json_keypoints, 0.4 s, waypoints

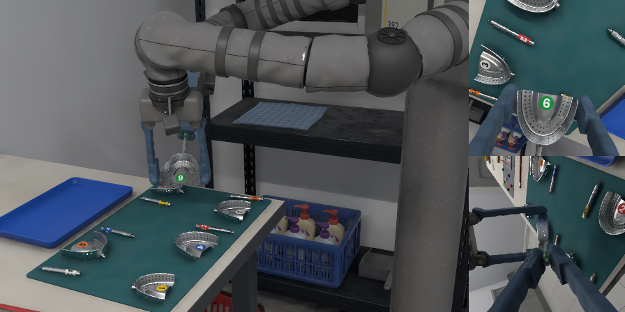R 585 -58 971, 43 75 -50, -12 -51 -85, 6. L 639 37 927, -11 -20 -97, 87 -49 0, 73. Camera 958 945 1323, -40 -84 -36, -90 44 -3
{"right": {"points": [532.8, -148.2, 1031.2, 586.1, -51.7, 982.0, 583.0, -65.1, 959.6]}, "left": {"points": [652.5, 60.4, 1043.6, 679.4, 13.6, 926.7, 598.3, 59.8, 926.8]}}

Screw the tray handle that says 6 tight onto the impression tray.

{"right": {"points": [532.4, -147.9, 1031.6, 592.7, -59.5, 976.4, 576.1, -57.3, 965.5]}, "left": {"points": [652.3, 60.6, 1043.8, 675.1, 16.1, 927.0, 602.6, 57.5, 926.9]}}
